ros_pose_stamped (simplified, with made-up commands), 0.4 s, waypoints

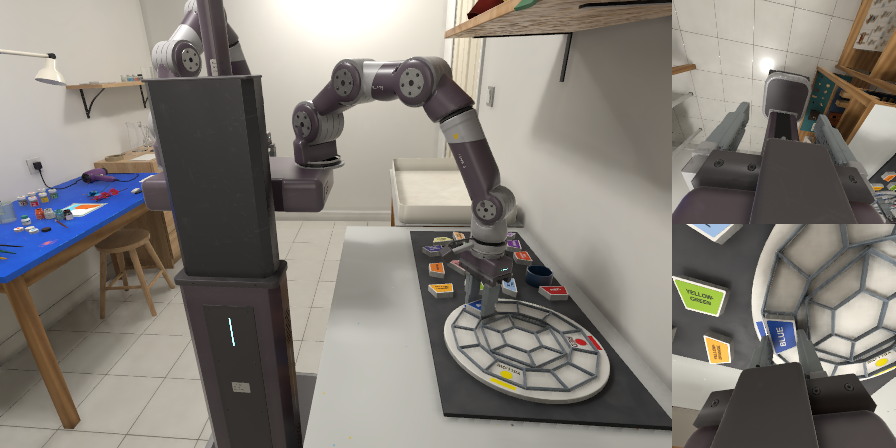R -197 -561 865, 1 1 -100, -86 -51 -1, 36. L 342 71 1023, 0 0 -100, 0 -100 0, 94. Base. Camera -909 -353 1342, 92 12 -38, 11 -99 -4
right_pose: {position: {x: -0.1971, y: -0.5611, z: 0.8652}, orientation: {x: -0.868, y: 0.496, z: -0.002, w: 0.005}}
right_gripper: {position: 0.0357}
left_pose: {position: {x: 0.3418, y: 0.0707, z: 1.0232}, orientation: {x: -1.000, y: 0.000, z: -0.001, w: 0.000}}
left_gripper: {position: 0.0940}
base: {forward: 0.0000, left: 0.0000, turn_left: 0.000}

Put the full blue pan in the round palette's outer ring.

right_pose: {position: {x: -0.1971, y: -0.5611, z: 0.8632}, orientation: {x: -0.870, y: 0.494, z: -0.002, w: 0.006}}
right_gripper: {position: 0.0457}
left_pose: {position: {x: 0.3420, y: 0.0709, z: 1.0231}, orientation: {x: -1.000, y: 0.000, z: 0.000, w: 0.000}}
base: {forward: -0.0002, left: 0.0001, turn_left: 0.000}
